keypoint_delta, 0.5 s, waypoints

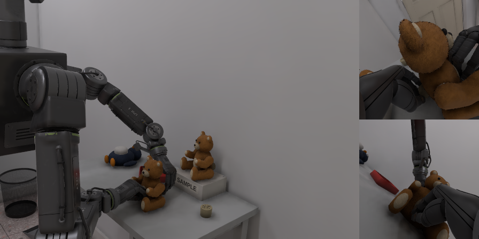R -103 531 995, 51 67 55, 46 -75 49, 0, tips 12 33 105, 18 40 105, 4 38 103, -10 42 102, -22 43 92. L -35 529 1056, -14 97 -17, -77 0 64, 9, tips 9 -31 103, 18 -61 107, 3 -43 102, -10 -46 103, -23 -48 92. Base. Camera 562, 2 25 97, 100 -6 0

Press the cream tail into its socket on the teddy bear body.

R499500497499502500499502501t500506498i500500500m499503502r500500500l499501501 L505501505507499494493499506t505484494i499526493m500499502r500502500l500502500 B500500500
